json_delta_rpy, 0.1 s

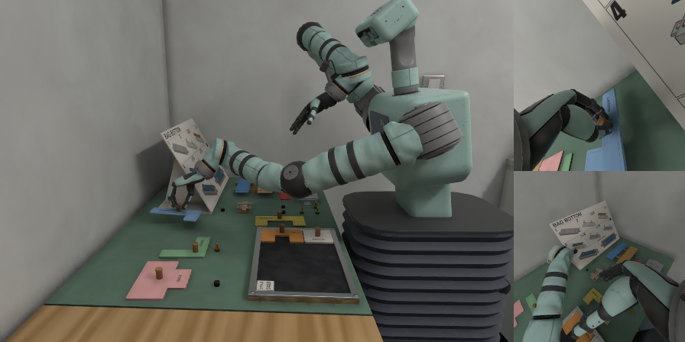R 334 -6 302, 52 50 -70, 39 -86 -33, 81, tips 13 -10 103, 18 89 104, 3 90 105. L 686 1 62, 17 6 -98, -92 -35 -18, 7, tips 13 -30 105, 20 -49 105, 5 -49 105. Base. Camera 403 1002 433, 5 -97 -25, -100 -5 0

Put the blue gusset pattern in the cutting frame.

{"left": {"position": {"x": -1.7, "y": 0.9, "z": 4.6}, "rotation": {"roll": 0.0, "pitch": 0.0, "yaw": -1.0}, "grip": 0.00}}
